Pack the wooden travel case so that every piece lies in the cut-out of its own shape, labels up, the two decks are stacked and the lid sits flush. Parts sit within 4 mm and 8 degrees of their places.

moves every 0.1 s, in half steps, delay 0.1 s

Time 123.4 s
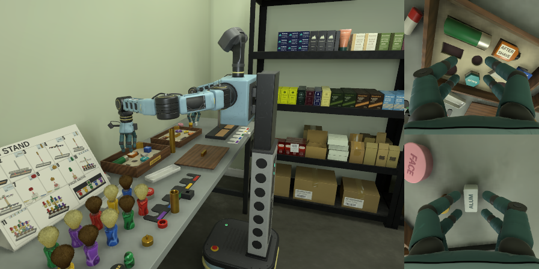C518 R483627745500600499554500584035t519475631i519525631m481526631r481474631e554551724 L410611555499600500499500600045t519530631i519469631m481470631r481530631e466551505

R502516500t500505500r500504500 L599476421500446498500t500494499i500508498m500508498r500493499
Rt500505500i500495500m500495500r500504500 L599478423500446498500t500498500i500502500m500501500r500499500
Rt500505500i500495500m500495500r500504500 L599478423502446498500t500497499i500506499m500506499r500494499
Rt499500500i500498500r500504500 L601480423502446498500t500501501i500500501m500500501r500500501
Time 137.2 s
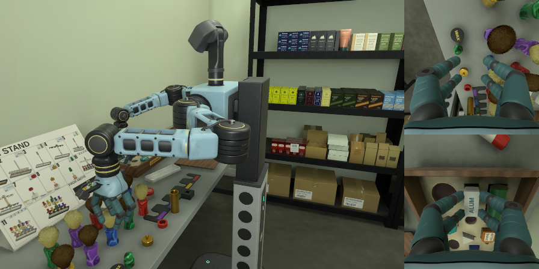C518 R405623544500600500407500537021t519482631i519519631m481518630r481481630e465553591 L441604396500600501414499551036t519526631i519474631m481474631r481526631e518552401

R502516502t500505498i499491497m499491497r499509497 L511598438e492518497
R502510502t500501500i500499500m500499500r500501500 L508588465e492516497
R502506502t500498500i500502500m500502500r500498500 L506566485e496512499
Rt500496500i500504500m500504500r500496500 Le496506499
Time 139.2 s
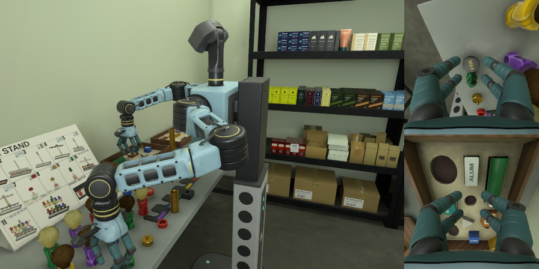C518 R410617556500600500407500537030t519477631i519523631m481523631r481477631e469550603 L443624383500600500417500556036t519526631i519474631m481474631r481526631e517555401

hold
hold
R509480507 L505504507
R516460512 L507512509e502488500
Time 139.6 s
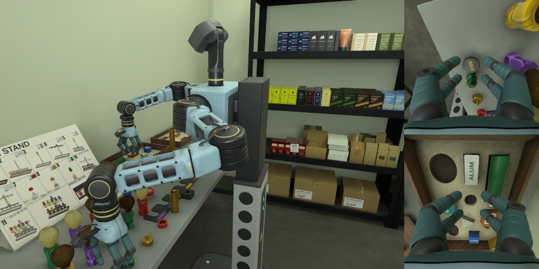C518 R410617556500600500407500537030t519477631i519523631m481523631r481477631e469550603 L443624383500600500417500556036t519526631i519474631m481474631r481526631e517555401

R525426519 L507522509e498488498
R533400526 L507528507498500500500e496482497
R540378531 L504530503e491484495
R545368535 L504528501t500495500i500505500m500505500r500495500e487482494
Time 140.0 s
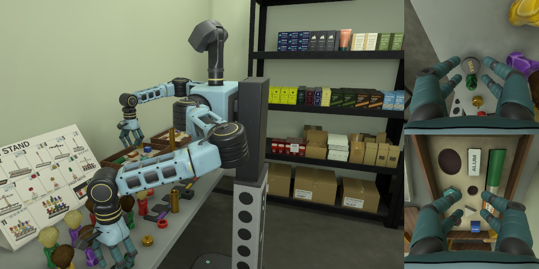C518 R413606559500600500407500537030t519477631i519523631m481523631r481477631e472545607 L444627384500600500417500556036t519526631i519474631m481474631r481526631e516554401

R547362535 L504522500e487482494
R547360537 L502514500t500495500i500505500m500505500r500495500e487482494
R547360537 Lt500495500i500505500m500505500r500495500e491482495
R547362537e526456517 L502502502t500495500i500505500m500505500r500495500e492480497
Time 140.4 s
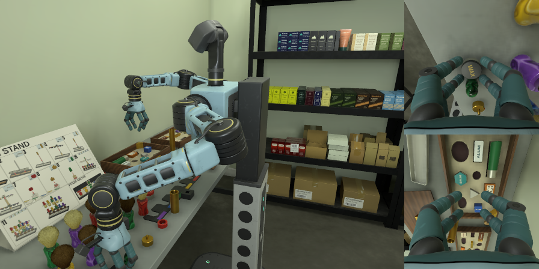C518 R421583565499600500407499537030t519477631i519523631m481523631r481477631e479534615 L444631384500600500417500556026t519521631i519479631m481479631r481521631e514550400

R544368533e536444516 Lt500495500i500505500m500505500r500495500e494484499
R542376531 Lt500495500i500505500m500505500r500495500
R535398526 Lt500499500i500501500m500501500r500499500
R529422521 L502496500t500496498i500507497m500507497r500493497
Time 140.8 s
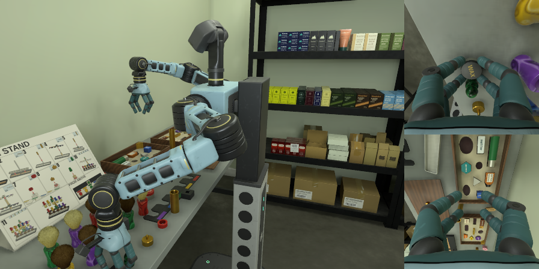C518 R426565569499600500407500537030t519477631i519523631m481523631r481477631e483528617 L444631384500600500417500556018t519517632i519482632m481482632r481517632e514548400

R520452512 L502480500t500492497i500513495m500514495r500487495
L502456500t500489496i500517493m500518493r500483493
R504490503 L502420502t500493497i500511496m500511496r500489496
L503392508500502500500e524478511
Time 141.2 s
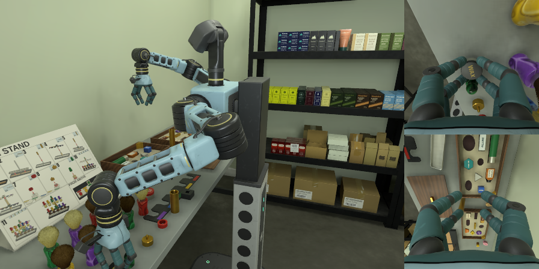C518 R429558571500600500407500537030t519477631i519523631m481523631r481477631e486524618 L444628384500600500417500556014t519515631i519485630m481485631r481516631e514547400

L499386526500512500500t499493497i500511495m500511495r500488495
L496394547502524500500t499492497i500513495m500513494r500486494
L492412569502538500500t499491497i500514494m500515494r500485494
L490426586502546500500e506498503
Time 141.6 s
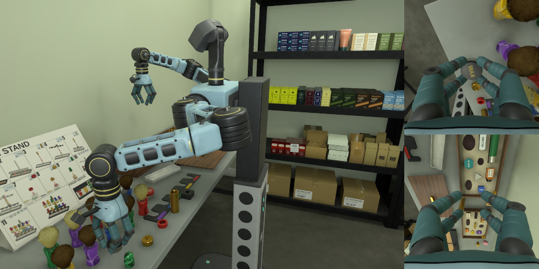C518 R429557571500600500407500537030t519477631i519523631m481523631r481477631e486523618 L443610389500600500423500564014t519515630i519485630m481484630r481515630e518543402

L490440596500552500500e502512500
L488450600500554500500
L488464602500556500500
L488474600502556500500
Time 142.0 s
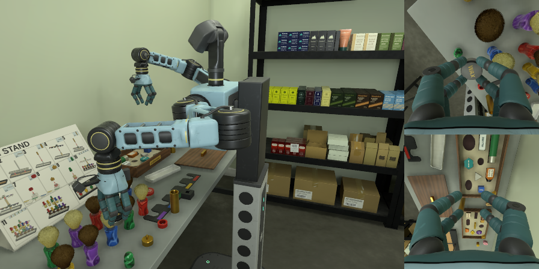C518 R429557571500600500407500537030t519477631i519523631m481523631r481477631e486524617 L441601404500600499444501583014t519515630i519485630m481484630r481515630e518544402

L490484598502552500500
L491488590502548500500
L493492575502540500500e468506488
L495492557502532500500
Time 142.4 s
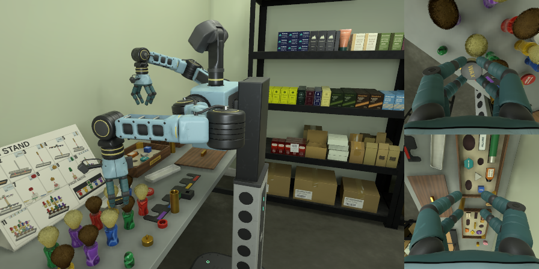C518 R428557571500600500407500537030t519477631i519523631m481523631r481477631e486523617 L439599418500600499467501595014t519515630i519485630m481484630r481515630e513543400

L498494536
Lt499495498i500509497m500510496r500490496
hold
hold
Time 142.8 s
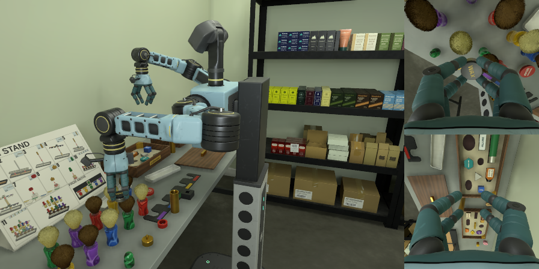C518 R429557571500600500407500537030t519477631i519523631m481523631r481477631e486524617 L438599422500600500475500597015t519515630i519484630m481484630r481516631e511544399

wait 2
B501496498
B501489495
B502481492
B503473489
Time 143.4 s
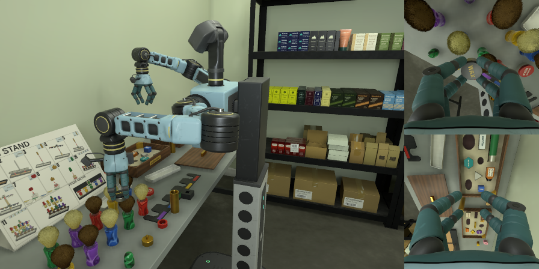C518 R429557572500600500407500537030t519477631i519523631m481523631r481477631e487524620 L438599424500600500476500597015t519515630i519484630m481484630r481516630e511544401

B505465485
B506458482
B506452479
B506446476
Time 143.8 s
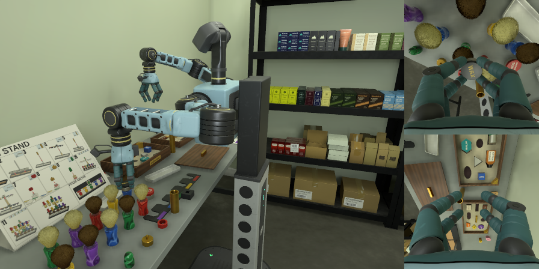C518 R435557590500600500409500541030t519477631i519523631m481523631r481477631e495524634 L438599441500600500480500598015t519515630i519484630m481484630r481516630e510544414

B507440474
B507435472
B508432471
B508429469
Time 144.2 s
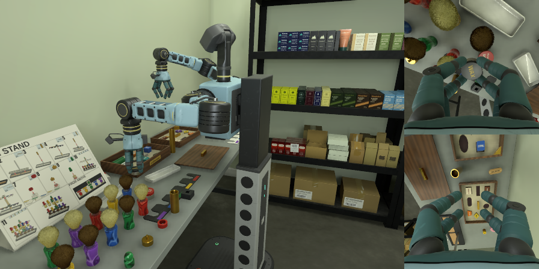C518 R448557620500600500412500548030t519477631i519523631m481523631r481477631e510524660 L440599471500600500487500599015t519515630i519484630m481484630r481516630e509544439

B508427468
B508425467
B508425467
B508425468
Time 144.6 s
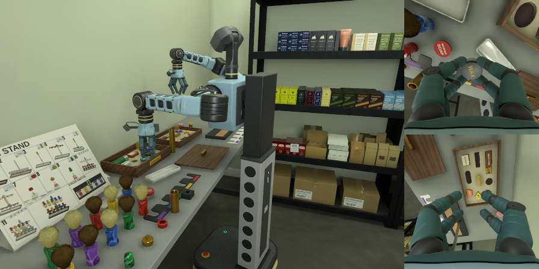C518 R466557656500600500417500555030t519477631i519523631m481523631r481477631e532524689 L445599508500600500496500600015t519515630i519484630m481484630r481516630e511544470

B508427469
B508429469
B508432470
B507436472
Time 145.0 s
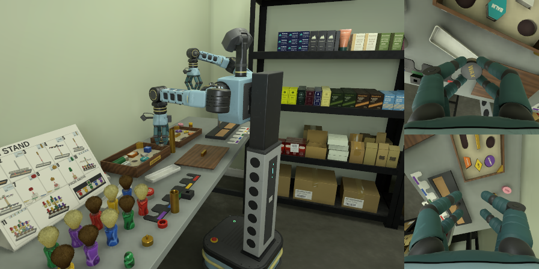C518 R488557690500600500422500563030t519477631i519523631m481523631r481477631e557524717 L453598545500600500505500600015t519515630i519484630m481484630r481516630e516544501

B507442475
B506447477
B506453480
B505459483
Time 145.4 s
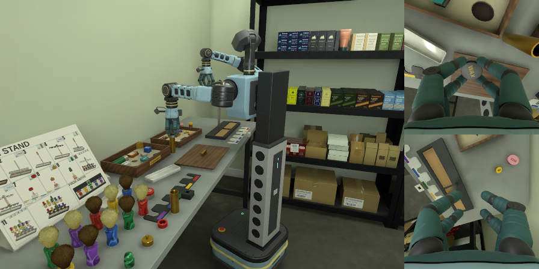C518 R509557717500600500427500568030t519477631i519523631m481523631r481477631e579524738 L463598575500600500513500599015t519515630i519484630m481484630r481516630e522544526

B504467486
B503475488
B502483492
B501490496
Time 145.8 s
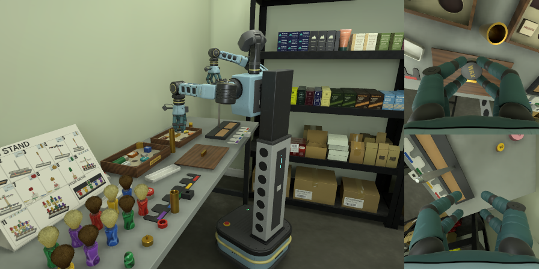C518 R522558731500600499430500572030t519477631i519523631m481523631r481477631e592524750 L470598592500600500517500599015t519515630i519484630m481484630r481516630e526544540

hold
hold
hold
hold
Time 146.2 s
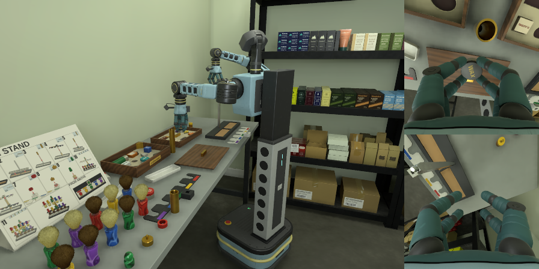C518 R523557733500600500431500572030t519477631i519523631m481523631r481477631e595524752 L471599594500600500518500598015t519515630i519484630m481484630r481516630e527544542

hold
hold
L508500519
L511502539
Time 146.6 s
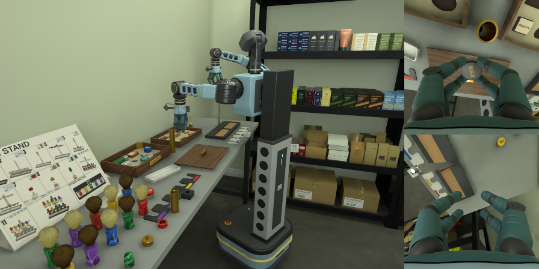C518 R523557733500600500431500572030t519477631i519523631m481523631r481477631e595524752 L471599594500600500518500598015t519515630i519484630m481484630r481516630e527544542

L517506574
L519508604
L520512627
L513514639i501510496m501511496r501488495e353514552
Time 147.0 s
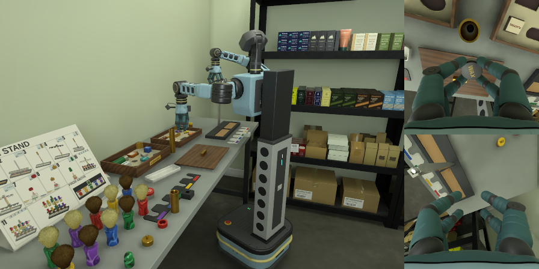C518 R523557733500600500431500572030t519477631i519523631m481523631r481477631e595524752 L472600605500600500518500598015t519515630i519484630m481484630r481516630e515543544

L505518642t500493498i501512495m501513495r501487495
L494520646t500492498i501514495m501514495r501485494
L483522643t499492497i501514494m501515494
L471524643502498500500t499492497i501514494m501515494r501485493
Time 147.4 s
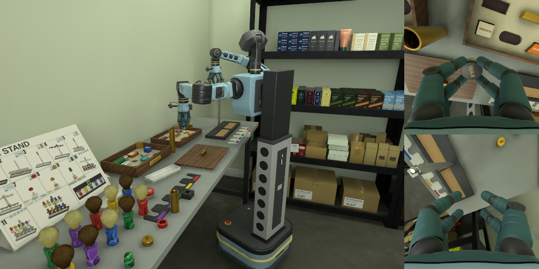C518 R523557733500600500431500572030t519477631i519523631m481523631r481477631e595523752 L472603627500600499518501598014t519515630i519485630m481484630r481516630e491547556

L461526640i501514494m501515494r501485493
L450526637i501514495m501515494r501485494
L437528631
L428528624
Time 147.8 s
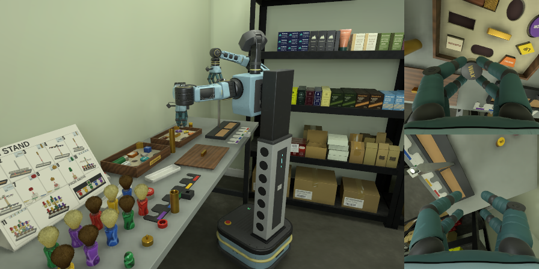C518 R523557733500600500431500572030t519477631i519523631m481523631r481477631e595523752 L467606646501600500517500599014t519515630i519485630m481484630r481515630e477551570

L419530615e448524621
L418534605
L430544583
L447554559
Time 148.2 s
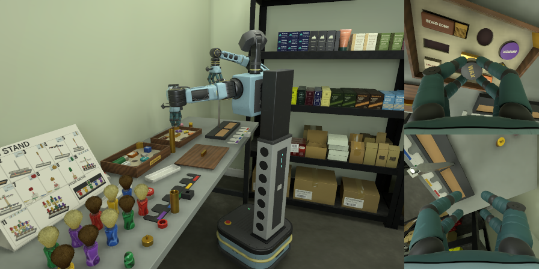C518 R523557733500600500431500572030t519477631i519523631m481523631r481477631e595524752 L453612666501600500517500599014t519515630i519485630m481484630r481515630e467556593

L466560532
L482556514
L493540505
hold
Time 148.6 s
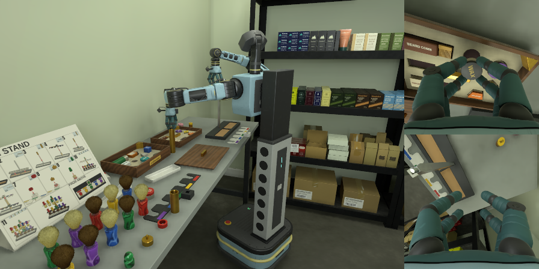C518 R523557733500600500431500572030t519477631i519523631m481523631r481477631e595524752 L448620672501600500517500599014t519515630i519485630m481484630r481515630e466559598

Lt499494498i501512495m501513495r501487495
Lt499495498i501509496m501510496r501490496
Li501509496m501510496r501490496
Li501509496m501510496r501490496
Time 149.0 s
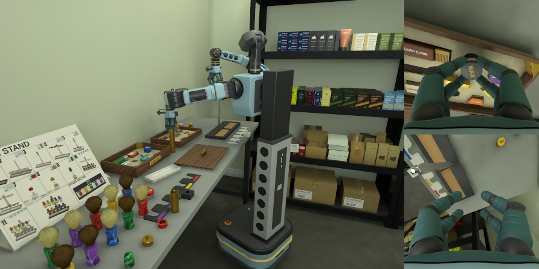C518 R523557733500600500431500572030t519477631i519523631m481523631r481477631e595524752 L447623672500600500517500599014t519515630i519485630m481484630r481516630e466559598

L502500498i501509496m501510496r501489496
L502508498i501509497m501510497r501489497
L503518496i501509497m501510496r501489496
L503524496i501509497m501510496r501489496
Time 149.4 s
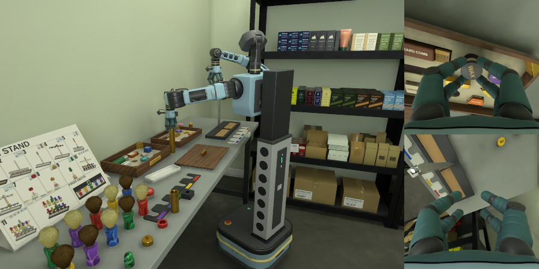C518 R523557733500600500431500572030t519477631i519523631m481523631r481477631e595524752 L447623672500600500517500599015t519515630i519484630m481484631r481516630e466560598

L504524498i501510497m501511496r501489496
L502520500
L502516500t500496499i501507498m501508497r501492497
L502510500t500499500i500502499m500503499r500497499
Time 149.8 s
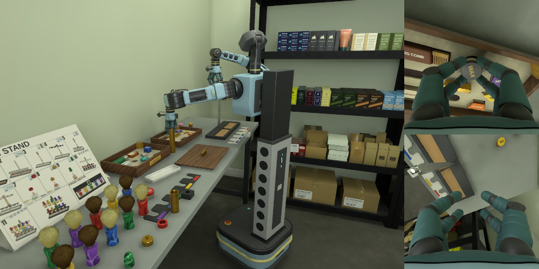C518 R523557733500600500431500572030t519477631i519523631m481523631r481477631e595524752 L447627672500600500517500599015t519515630i519484630m481484630r481516630e466561598

L502508500t500501500i500499500m500499500r500501500
Lt500503500i500497500m500497500r500503500
Lt500505500i500495500m500495500r500505500
Lt500507500i500492500m500493500r500507500
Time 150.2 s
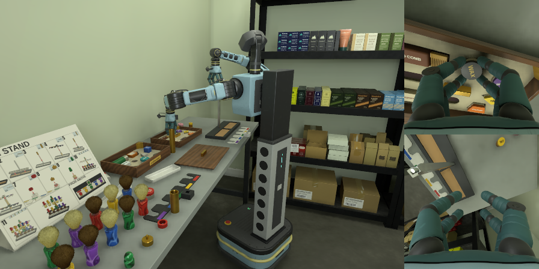C518 R523557733500600500431500572030t519477631i519523631m481523631r481477631e595524752 L447628672500600500517500599018t519517631i519483630m481483631r481518631e466561598

L502498500t499507500i500492500m500492500r500507500
L502480500t499507500i500492500r500504500
L504460500t500503501i500494501m500495501
L507434505500498500500t500500501i500499501m500499501
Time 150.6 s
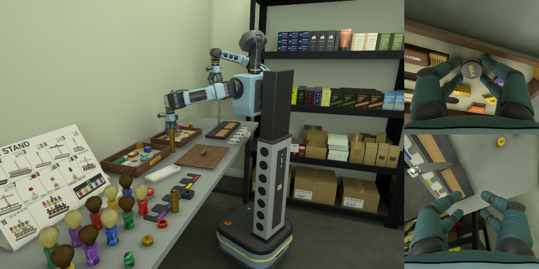C518 R523557733500600500431500572030t519477631i519523631m481523631r481477631e595524752 L447627672500600500517500599035t518525631i519474630m481475631r481525631e466561598

L512420515i500502500m500501500
L525426541498494500500t500498500i500503500m500502500
L541444570498490500500t500504500i500497500m500496500r500505500
L558466598498484500500m500496500
